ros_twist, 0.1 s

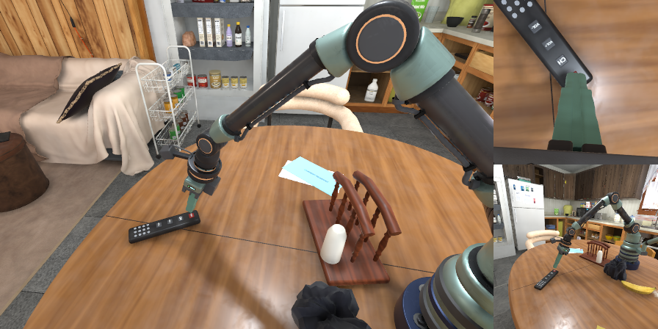R 523 212 805, 35 14 -93, 50 -86 6, 0. Camera 88 384 1255, 63 -51 -58, -64 -77 -1

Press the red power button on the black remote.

twist: {linear: {x: 0.014, y: 0.011, z: -0.070}, angular: {x: 0.00, y: 0.00, z: 0.00}}
gripper: {position: 0.000}
